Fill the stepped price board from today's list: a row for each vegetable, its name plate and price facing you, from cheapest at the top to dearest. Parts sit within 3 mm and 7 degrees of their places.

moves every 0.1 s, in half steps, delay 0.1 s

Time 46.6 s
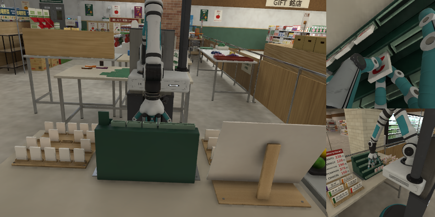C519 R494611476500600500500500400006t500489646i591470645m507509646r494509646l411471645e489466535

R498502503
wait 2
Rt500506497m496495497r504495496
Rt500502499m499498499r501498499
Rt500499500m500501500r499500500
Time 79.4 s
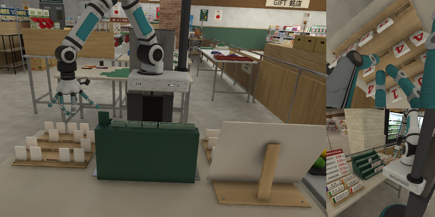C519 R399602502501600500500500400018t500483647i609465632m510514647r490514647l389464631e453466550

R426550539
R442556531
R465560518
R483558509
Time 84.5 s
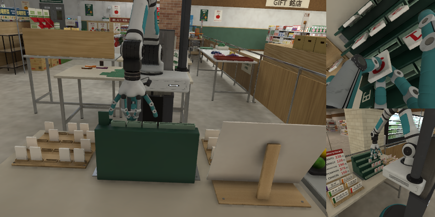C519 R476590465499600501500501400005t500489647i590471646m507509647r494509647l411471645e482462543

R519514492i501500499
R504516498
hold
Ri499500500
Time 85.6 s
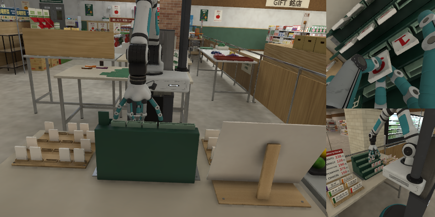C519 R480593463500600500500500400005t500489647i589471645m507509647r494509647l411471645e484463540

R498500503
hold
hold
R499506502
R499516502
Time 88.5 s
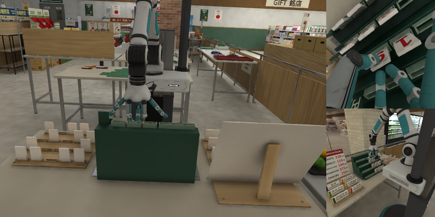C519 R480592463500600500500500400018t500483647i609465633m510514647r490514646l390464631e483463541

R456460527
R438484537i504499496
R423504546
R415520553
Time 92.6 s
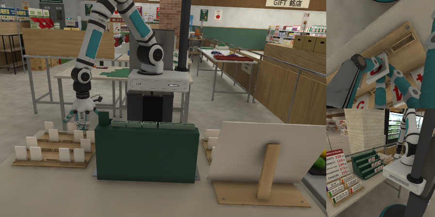C519 R413624510500600500500500400006t500489646i608465633m506509647r493509646l391465633e447471543

R502478501i494502505m494492495l506502505
R503456500i495502504r505494496l506502505
R510440497l506502504
R520432490i498501502l506502504
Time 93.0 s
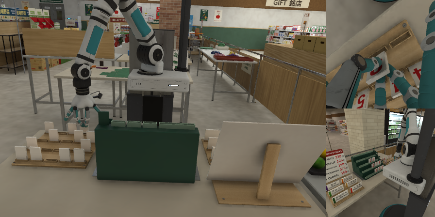C519 R413618510500600500500500400006t500489646i602467639m506509647r493509646l398467638e450469545

R540430478
R558430465l505502503
R572436457
R578444452i499500501l504501502
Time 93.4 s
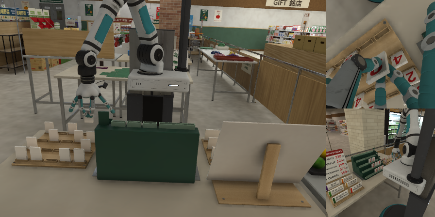C519 R423603504500600500500500400006t500489646i600468640m506509647r493509646l404469642e462462552

R579450448l504501502
R576452442
R574454438
R573458436i501500499m493492494r504494496l503501501
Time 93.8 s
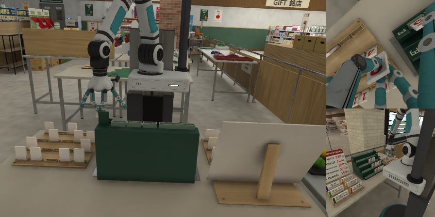C519 R440592492499600500500500400006t500489646i598468641m506509647r493509646l408470644e472458556

R573462430
R570464428
R567470428
R562480431
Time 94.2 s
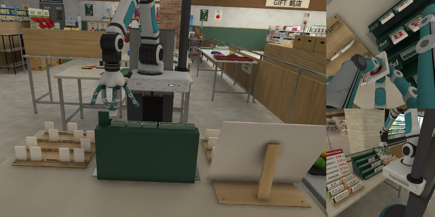C519 R455584477499600500500500400006t500489646i595469643m506509647r493509646l410471645e477458554

R554496441
R543510452
R530526468
R518538481
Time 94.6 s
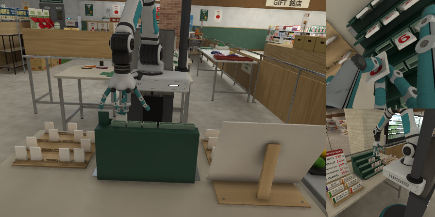C519 R466585465500600501500501400006t500489646i595469643m506509647r493509646l410471645e479461546

R508538493
R501530498
R499516502
R498506503
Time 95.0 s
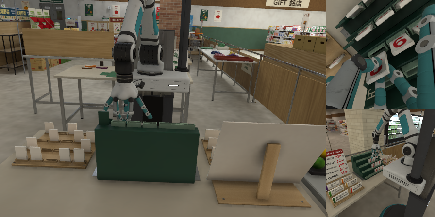C519 R468592463500600500500500400006t500489646i595469643m506509647r493509646l410471645e479464540

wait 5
R498498503
hold
hold
R499498502
hold
R499502502
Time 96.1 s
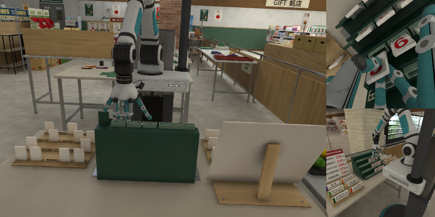C519 R468593463500600500500500400006t500489646i595469643m506509647r493509646l410471645e479464540

R502510501
R502520501t499510494r504495497l501500500
R500526500
R499526502
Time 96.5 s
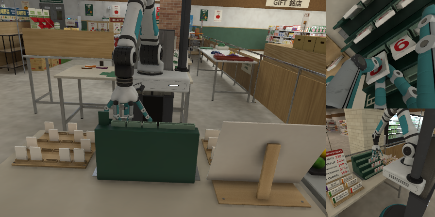C519 R468596463500600500500500400006t500490646i595469643m506509647r493509646l411471645e479465538

R499522502
R499514504
hold
R499500502
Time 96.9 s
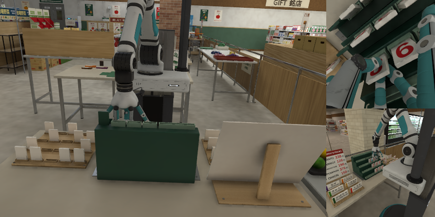C519 R468600463500600500500500400006t500490646i595469643m505509647r493509647l411471645e479466535

hold
hold
Rt499505497i502499499m497495497r502497498
Rt500499500i501500500m500499500r500499500
Rm500501500r500501500
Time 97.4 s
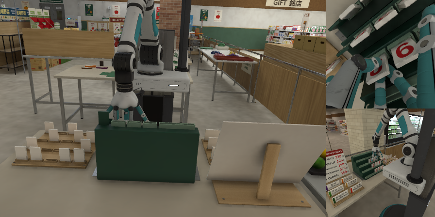C519 R468600463500600500500500400006t500490646i595469643m506509647r492509647l411471645e479466535

Rm500501500r499501500
Rt500500499m501501500r499501500
Rt500499500i502499499m501501500r499501500l498499499
Rt500495500i504498497m504505500r498503500l496499498
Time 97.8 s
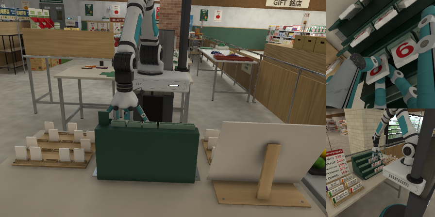C519 R468600463500600500500500400009t500488646i594470644m506510647r491511647l411471645e479466535

Rt500495500m504505499
Rt500497500i507498496r499502500l492498496
Ri511497492m501501500l489496494
R499486502r500501500l484495490
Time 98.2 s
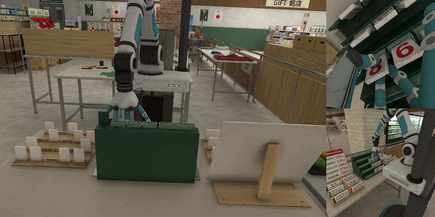C519 R468600463500600500500500400018t500483646i598468641m510514646r490513647l407470643e479466535

R499464502
R495442503l491497493
R489428504i504499497l494498495
R477430507
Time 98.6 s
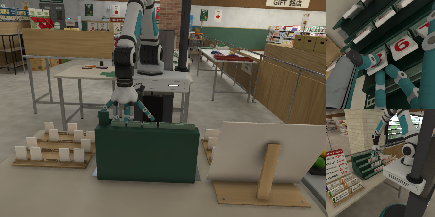C519 R468594463500600500500500400018t500483646i605466636m510514647r490514647l392465633e479464539

R461444510i504499497l497499497
R442462513i504498496
R422480515i504498496
R410498518
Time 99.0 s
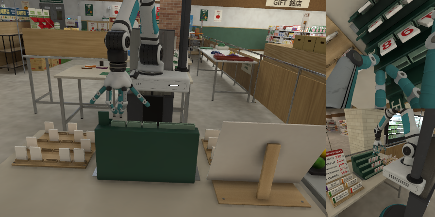C519 R460582464500600500500500400018t500483646i609465633m510514647r490514647l388464630e478461546

R401512519
R396522515i504499496
R397528508
R399532499
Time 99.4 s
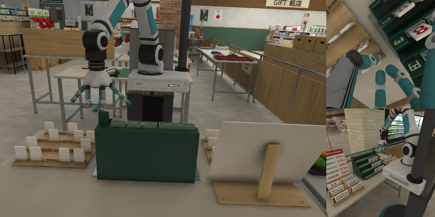C519 R439584468501600500500500400018t500483646i610464632m510514647r490514647l388464629e471462545

R401534491
R404536483
R406536474
R408538468
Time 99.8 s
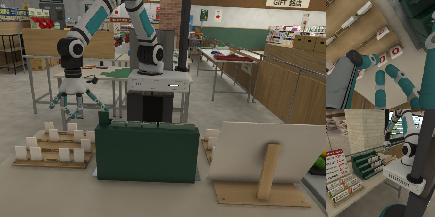C519 R418591465501600500500500400018t500483646i610464632m510514647r490514647l388464629e460469537

R412542464
R416544462
R418548461
R426554465
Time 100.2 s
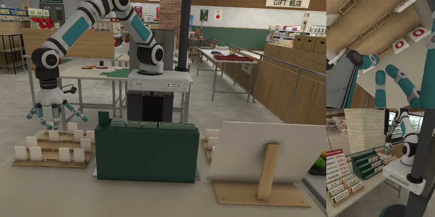C519 R398601458501600501500501400018t500483646i610464632m510514647r490514647l388464629e448482527

R438562469
R456564478
R477562487
R492554494
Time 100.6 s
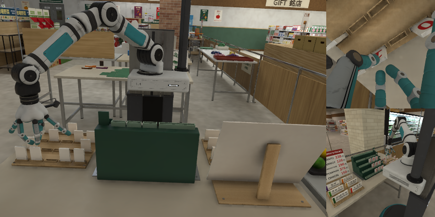C519 R385614451501600501500501400018t500483646i610464632m510514647r490514647l388464629e438498519

R500544500
R502528501
hold
hold
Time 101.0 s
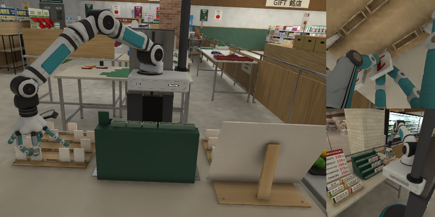C519 R383624450501600500500500400018t500483646i610464632m510514647r490514647l388464629e436505517

R503498502
hold
R502498501t500503501i503499497m498496500r503497500
Rt500504501m497495500r503496500
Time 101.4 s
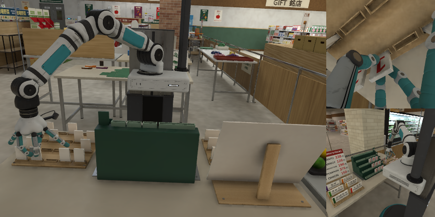C519 R383624450500600500500500400018t500483646i610464632m510514647r490514647l388464629e436505517

Rt500505500r503496500
Rt500506499m496495499r504495499
Rt500506499m496495499r504495499
Rt500501499m499499499r503497499
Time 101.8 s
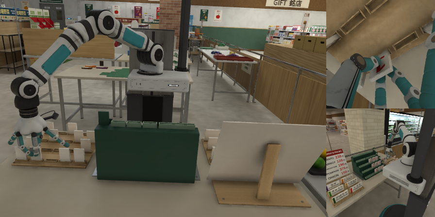C519 R383624450500600500500500400009t500488647i610464632m507510647r492510647l388464629e436505517

Rt500504497i502499498m497496497r503497497l501500501
Rt500508495i499500500m495494495r504494495l504501503
Rt500511493i496501503m494492494r505493494l506502505
Ri494502505l506502505
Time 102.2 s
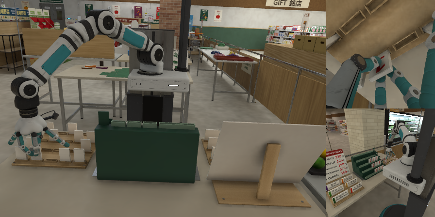C519 R383624450500600500500500400006t500489647i609464632m507509647r493509647l388464630e436505517

R502486501t500510494i495502504l506502505
R502466501i497501502l506502505
R508446503t500509495l506502504
R518432506l506502504
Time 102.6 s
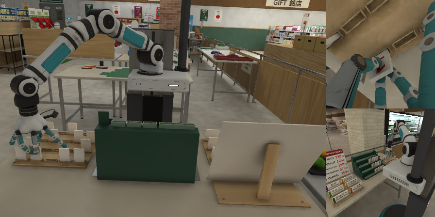C519 R383621450500600500500500400005t500489646i600467640m506509646r493509646l396466636e436503517

R535426510i502500499l506502504
R556424513l507502504
R572426518l507502504
R582430521l507502504
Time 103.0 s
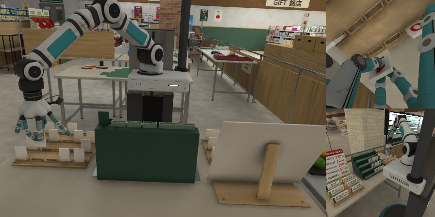C519 R390607452500600500500500400005t500489646i598468641m506509646r493509646l403468641e442491522

R587436522
R591440523l504502502
R592444522
R594448520
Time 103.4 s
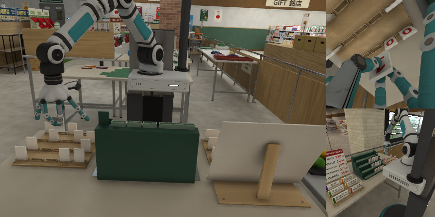C519 R409593456500600500500500400005t500489646i600468640m506509646r493509646l409470644e454476530

R596452517
R599456514
R601462508
R602468503
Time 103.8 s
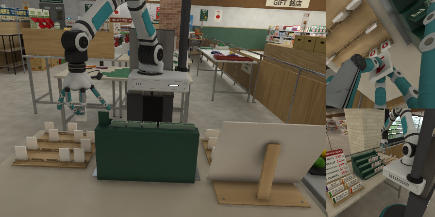C519 R429583459500600500500500400005t500489646i600468640m506509646r493509646l411471645e466466538

R604474498
R605480493
R605488489
R605494483
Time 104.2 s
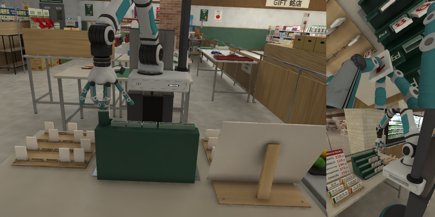C519 R452577459500600500500500400005t500489646i600468640m506509646r493509646l411471645e475462543

R604500480
R601502478
R596504479
R586504481
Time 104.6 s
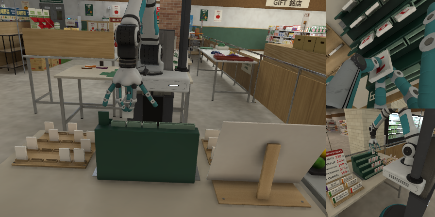C519 R475577454499600500500500400005t500489646i600468640m506509646r493509646l411471645e482462542

R571502484
R555500488
R536506493
R517516498
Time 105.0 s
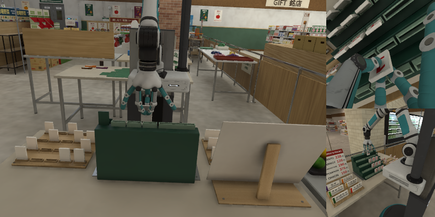C519 R491578451500600500500500400005t500489646i600468640m506509646r493509646l411471645e487464539

R504516501t500510495m496492495r505494496
hold
hold
hold
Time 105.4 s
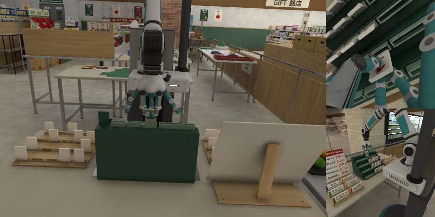C519 R493581450500600500500500400005t500489646i600468640m507509646r493509646l411471645e488465537

R497506500500504500500
R497516500
R499526502500502500500
R499528502
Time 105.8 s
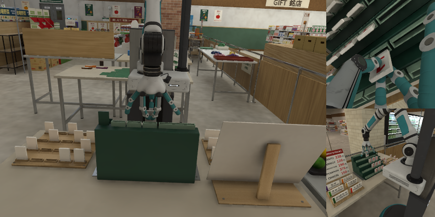C519 R493583450500600500499500400006t500490646i600468640m507509647r494509646l411471645e488466536

R498524503
R498518503
R498510503
hold
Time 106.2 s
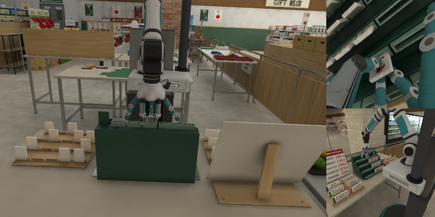C519 R493588450500600500498500400006t500490646i600468640m507509647r494509646l411471645e488467533

hold
Rt500507496m496494497r503495497
Rt500502499m499498499r501498499
Rt500499500m500501500r500501500
hold
Rt500499500m501501500r499501500
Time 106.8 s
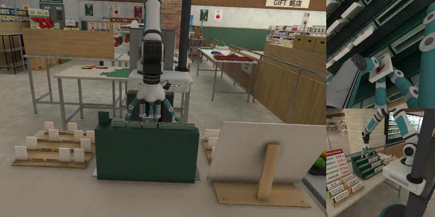C519 R493589450500600500498500400008t500488647i600468640m507510647r493510647l411471645e488467533

hold
Rt500497500m502502500r498502500
Rt500495499m503503499r498503499
Rt500496500r498503500
Ri506498495m501502500l489496494
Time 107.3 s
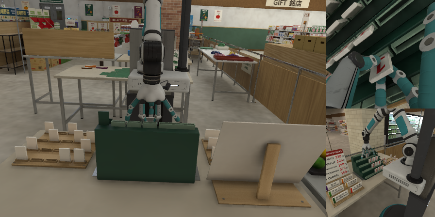C519 R493589450500600500498500400014t500484646i600468640m509512646r491512646l411471645e488467533

R499494502i509497493l487495492
R499474502i507497495l483494490
R496454502l485495490
R489444504i504498496l489497492
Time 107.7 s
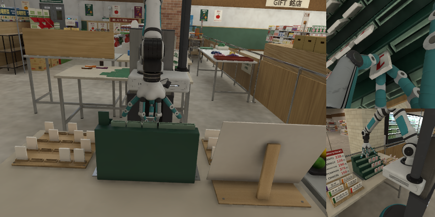C519 R493585450500600500498500400018t500483647i606466635m510513647r490514646l396466636e488467534

R480446510i506498494l494498495
R462456513i506498495
R441470520
R419490525l499500499
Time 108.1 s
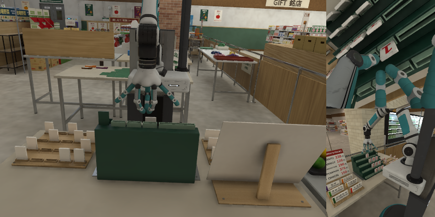C519 R488575452500600500498500400018t500483647i612463630m510513647r490514647l388464630e486463540

R405506530
R400520533
R400526533l498499498
R400528533
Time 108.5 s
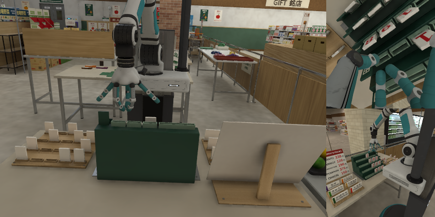C519 R468578458501600500498500400018t500483647i613463629m510513647r490514647l389464631e481462544

R400530533
R402532537l499500499
R402532537499498502500
R403532536
